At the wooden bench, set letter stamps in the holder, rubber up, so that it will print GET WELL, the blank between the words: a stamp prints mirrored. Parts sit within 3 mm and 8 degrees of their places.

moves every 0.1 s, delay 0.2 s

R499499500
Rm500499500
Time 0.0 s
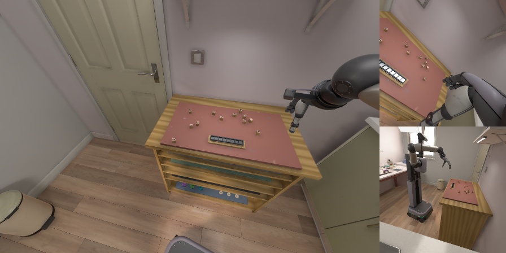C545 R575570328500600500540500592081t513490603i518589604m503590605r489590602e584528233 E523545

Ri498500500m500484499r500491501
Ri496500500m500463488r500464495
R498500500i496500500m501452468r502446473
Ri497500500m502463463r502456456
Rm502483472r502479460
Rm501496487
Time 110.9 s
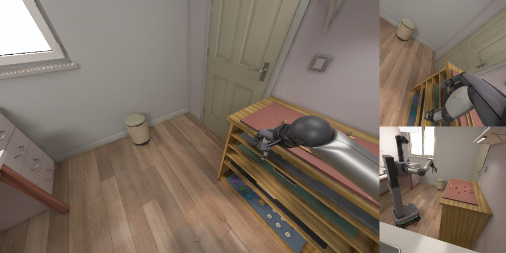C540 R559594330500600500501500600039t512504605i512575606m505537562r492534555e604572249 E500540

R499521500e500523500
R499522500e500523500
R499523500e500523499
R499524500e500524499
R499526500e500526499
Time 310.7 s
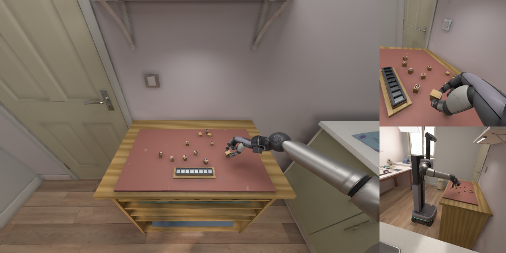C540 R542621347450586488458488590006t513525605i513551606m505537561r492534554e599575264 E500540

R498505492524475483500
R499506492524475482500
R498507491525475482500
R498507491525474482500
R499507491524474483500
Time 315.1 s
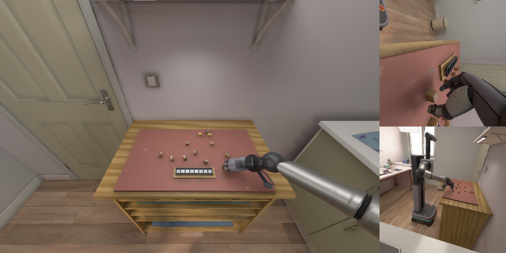C540 R543636340495582556400500492028t513511605i513567606m505536562r492534555e602579257 E500540

R499492503478500498500e490494524
R499495504476500498500
R498498504475500498500
R498498503475500498500
R498499503477500498500
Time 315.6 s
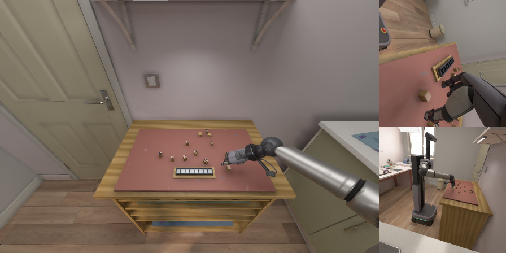C540 R543631340497594534400500492040t512504605i512575606m505537562r492534555e599576265 E500540

R499499502482500498500
R499499501487500498500
R499499500492500499500
hold
hold
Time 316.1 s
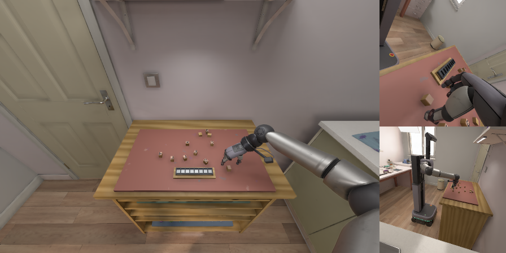C540 R543631340500600504400500492040t513504605i512575606m505537562r492534555e593575276 E500540

hold
hold
R499497500
R498495500500499500500
R494493499500495500500
R489492498500490500500
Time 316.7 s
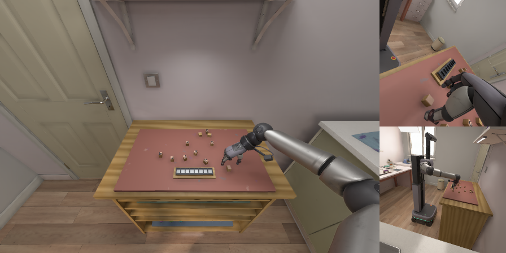C540 R543631340500600500400500492040t513504605i512575606m505537562r492534555e592574277 E500540

R482492497500482500500
R476494497500476500500
R469496496500469500500
R464498495500464499500e468503531
R461499495500460499500
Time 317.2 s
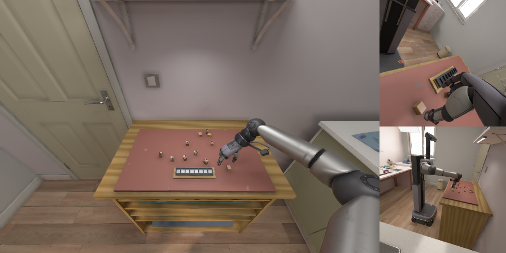C540 R537628340500600500404500470040t513504605i512575606m505537562r492534555e588573281 E500540

R459500494500458500500
R458500494500457500500
R457499494500457500500
R458499494500458500500
R460499494500460500500
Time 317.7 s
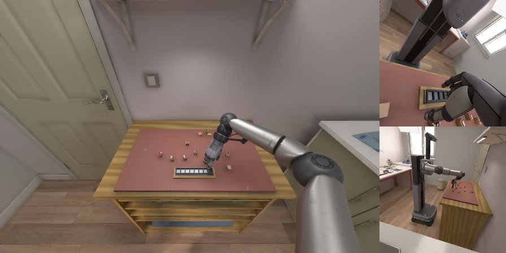C540 R521628338500600500437500422040t513504605i512575606m505537562r492534555e572574294 E500540

R464499495500464500500
R469499495500468500500
R475499496500475500500
R482500497500482500500
R489499498500490500500
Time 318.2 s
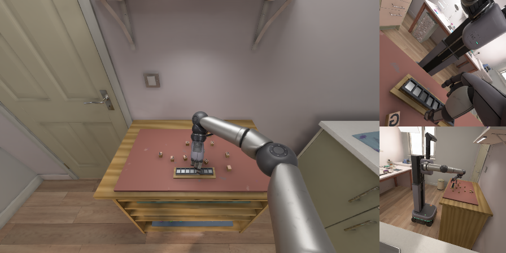C540 R506628336500600500487500401040t513504605i512575606m505537562r492534555e552573303 E500540

hold
hold
hold
R500500499501500500500
Rt500499500i501502500m500500504
Rt500495500i503507500m499503519
